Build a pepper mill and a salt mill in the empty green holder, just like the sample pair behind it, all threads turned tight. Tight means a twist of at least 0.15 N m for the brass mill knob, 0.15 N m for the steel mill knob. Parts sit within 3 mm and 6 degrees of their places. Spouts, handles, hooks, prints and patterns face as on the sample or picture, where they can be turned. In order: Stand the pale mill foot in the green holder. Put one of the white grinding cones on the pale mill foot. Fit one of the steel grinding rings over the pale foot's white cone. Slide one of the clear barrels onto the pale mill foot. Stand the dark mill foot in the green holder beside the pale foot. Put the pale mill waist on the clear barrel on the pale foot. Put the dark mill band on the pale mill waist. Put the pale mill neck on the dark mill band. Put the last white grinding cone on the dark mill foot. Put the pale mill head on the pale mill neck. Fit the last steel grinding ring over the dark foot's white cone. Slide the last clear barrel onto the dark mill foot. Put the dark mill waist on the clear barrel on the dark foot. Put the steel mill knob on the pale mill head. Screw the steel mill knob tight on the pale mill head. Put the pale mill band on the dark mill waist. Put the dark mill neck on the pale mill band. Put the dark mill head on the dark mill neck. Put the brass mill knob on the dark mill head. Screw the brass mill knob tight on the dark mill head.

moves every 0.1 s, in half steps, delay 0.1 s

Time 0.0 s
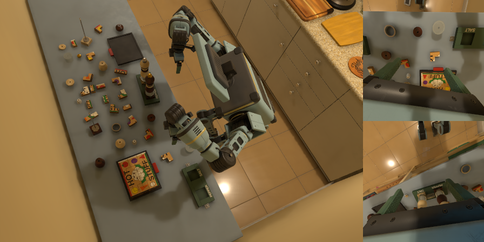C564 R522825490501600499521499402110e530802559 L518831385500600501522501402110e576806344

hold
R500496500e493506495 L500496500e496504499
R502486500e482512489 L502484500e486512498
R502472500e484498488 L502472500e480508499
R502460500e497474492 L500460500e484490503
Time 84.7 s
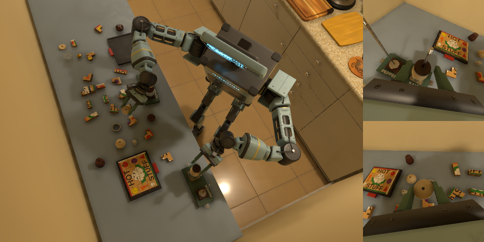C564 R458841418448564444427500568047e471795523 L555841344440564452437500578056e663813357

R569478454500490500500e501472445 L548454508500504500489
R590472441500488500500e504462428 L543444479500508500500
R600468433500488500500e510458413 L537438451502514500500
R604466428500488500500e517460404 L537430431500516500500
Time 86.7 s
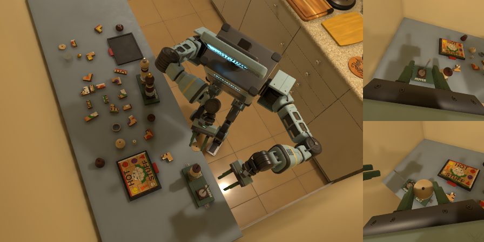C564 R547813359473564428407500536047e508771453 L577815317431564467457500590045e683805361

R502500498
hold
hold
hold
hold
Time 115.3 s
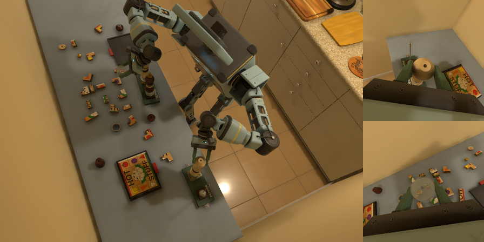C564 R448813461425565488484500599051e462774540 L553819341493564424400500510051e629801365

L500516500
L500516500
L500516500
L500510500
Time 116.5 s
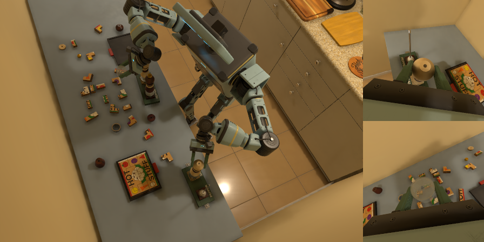C564 R448813461425565488484500599051e462773540 L553832341492564424400499509051e631805365

hold
L498502500
hold
hold
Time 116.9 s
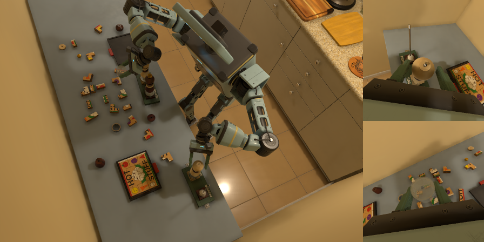C564 R448813461425565488484500599051e462773540 L553833341493564424400499509067e631805365

hold
L504488522
L505474544
L505464552
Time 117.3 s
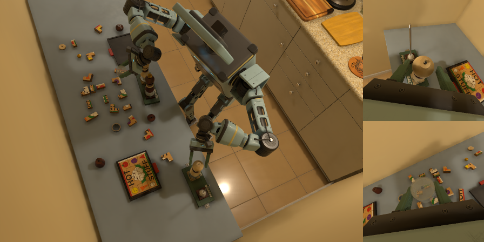C564 R448813461425565488484500599051e462773540 L553831346492564424400499510067e630804365

L502464548500500500503
L489472534500504500500
L473486523500510500500
L442492528500522500500
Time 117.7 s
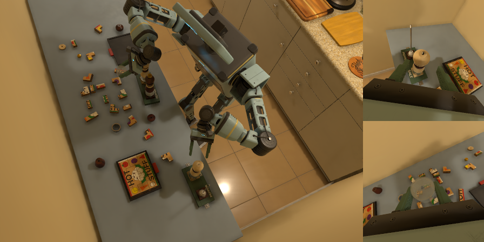C564 R448813461425565488484500599051e462773540 L551825354489564424401499513070e625802364

L410496543500534500500e445492497
L393498552500540500500e433486501
L390498557500542500500
L409500548500536500500
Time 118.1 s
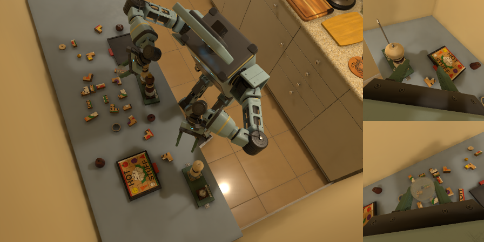C564 R448813461425565488484500599051e462773540 L529824364469564430408499540070e612800364

L427500536500528500500
L446502527500522500500
L450502527500520500500
L431506538500528500500
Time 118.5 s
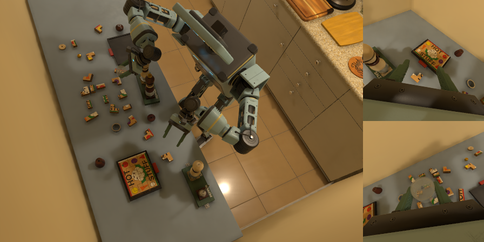C564 R448813461425565488484500599051e462773540 L515824371457564437417500556070e603801366

L407512550500538500500e451504510
L394524556500544500500e447508513
L390532561500548500500e446516515
L393544562502548502500e446526517
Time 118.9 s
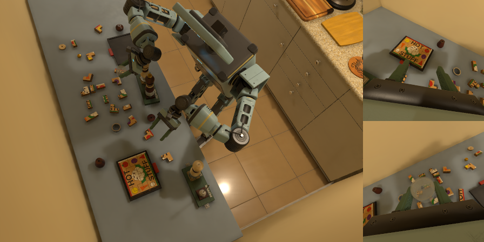C564 R448813461425565488484500599051e462773540 L493829383440565453439500579070e591803369

L394552560500548502500e448532519
L398560557500548500500e451536520
L404566556500548500500e449538525
L410572555500546502500e452540526
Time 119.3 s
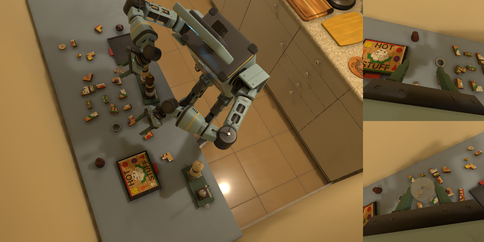C564 R448813461425565488484500599051e462773540 L471842396427565478471500596070e579810374

L413574553500546502500e452538530
L419574550500544500500e449536537
L430562542500538502500e450530539
L450548530500526502500e464520530
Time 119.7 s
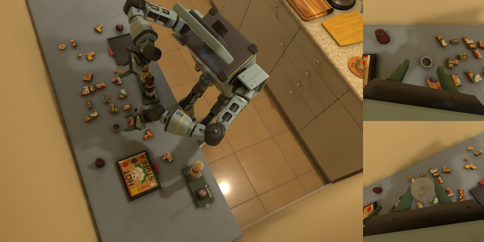C564 R448812461425565488484500599051e462773540 L453857406424565502502500600070e567817381

L472530517500516502500
L489512506
hold
hold
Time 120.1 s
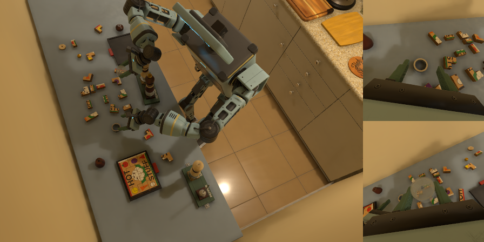C564 R448813461425565488484500599051e462773540 L449861409423564507509500600070e565819384

hold
L500502500
hold
L500500500
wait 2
L488518500
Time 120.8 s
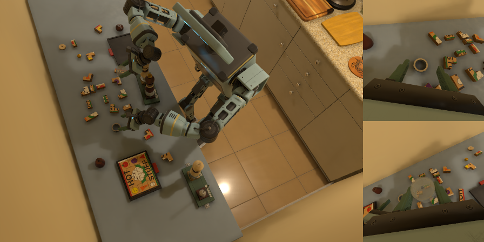C564 R448813461425565488484500599051e462773540 L449861409423564507509500600070e565819384

L474538500500500498500
L464558502
L462564502
L474556502
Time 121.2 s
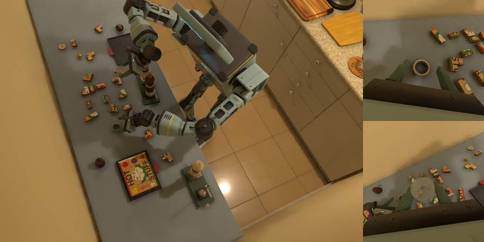C564 R448813461425565488484500599051e462773540 L442872409424565507510500600070e559825391

L486538500
L494518499
hold
hold
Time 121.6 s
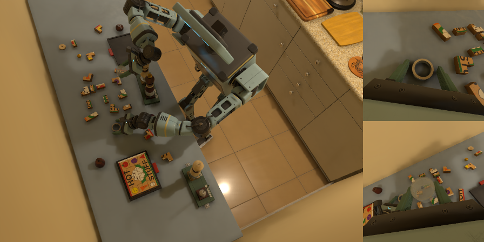C564 R448813461425565488484500599051e462773540 L440878409424565507509500600070e557828394

L500500500500500500475
hold
hold
hold
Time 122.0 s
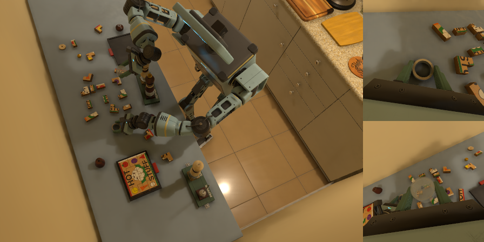C564 R448813461425565488484500599051e462773540 L440878409424565507509500600051e557828394

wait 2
L500476500
L502448500
L504420497500494500500
L506400497500490500500
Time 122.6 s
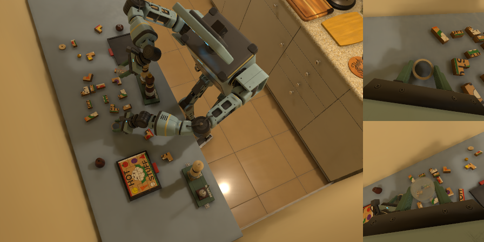C564 R448813461425565488484500599051e462773540 L441870409424565507509500600051e557823392

L507388495500486500500e503434483
L509386494500486500500e506430485
L510386496500486500500
L508386497500486500500
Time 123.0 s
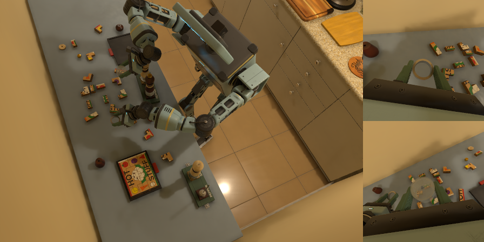C564 R448813461425565488484500599051e462773540 L442846408424564499499500600051e558809389

L508386497500486500500
L508392497500486500500
L505410495500488500500
L504434497500492500500
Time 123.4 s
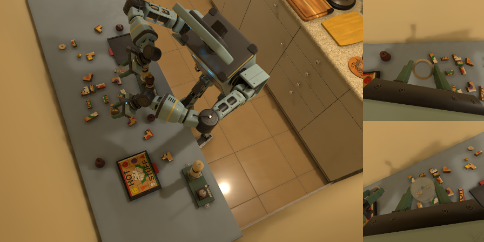C564 R448813461425565488484500599051e462773540 L444821407424564491488500599051e558796390

L502462498500494500500
L502480500
L500492500
hold
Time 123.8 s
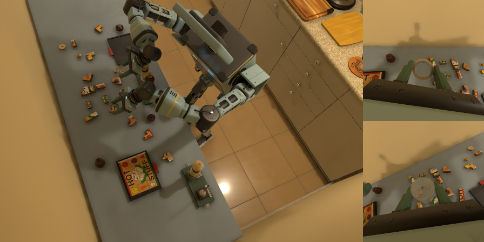C564 R448813461425565488484500599051e462773540 L444814407424564488484500599051e558793391

hold
hold
B500503503
B500507509
B499512515
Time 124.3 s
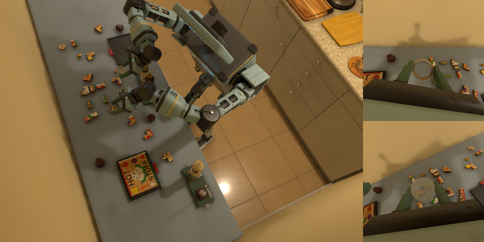C564 R449813459425565487483500598051e463773537 L446814404425564487483500599051e560793390

B498516521
R502498498500502502500 B498521527
R502498500 B498525532
B498528536
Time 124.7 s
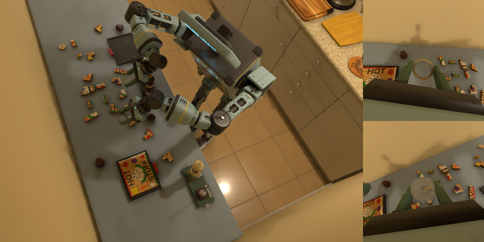C564 R459813442426564481476500597051e467773521 L461814387426564482476500597051e575793382

B497531540
B497534543
B497535545
B496536546
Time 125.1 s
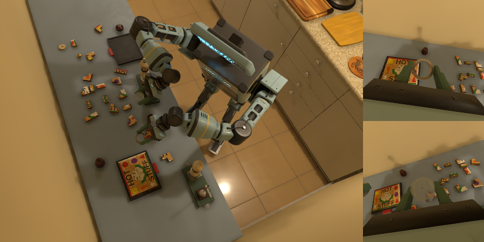C564 R479812415429564472464500593051e477773494 L488814361429564472463500593051e602793371

B496537547
B496537547
B496536546
B497534544
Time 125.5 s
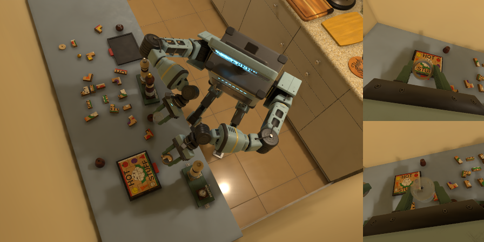C564 R505813389433564462451500587051e491773467 L521814337433564462451500587051e633793363

B497532541
B497529537
B498526534
B498522529
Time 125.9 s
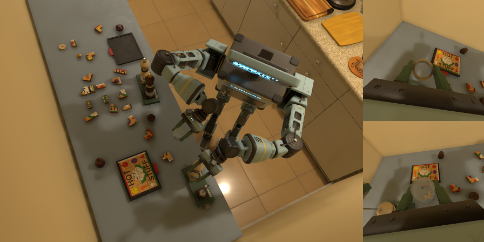C564 R529812371438564455441500581051e506773447 L551814321438564455441499581051e659793360

B499518523
B499513517
B499509511
B500504505
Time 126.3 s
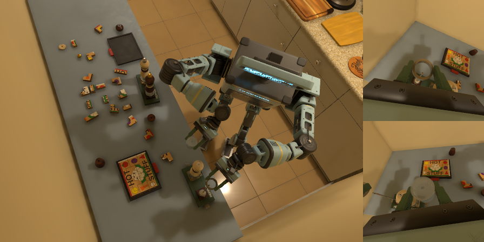C564 R541813363441564451436500577051e514773438 L566814314441564452436499577051e671793359

hold
hold
hold
hold
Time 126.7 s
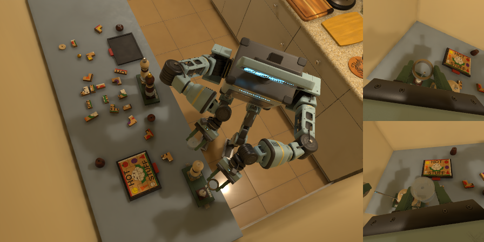C564 R541813363441564451436500577051e514773438 L566814314441564451436500577051e671793359

hold
hold
hold
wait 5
L491518506
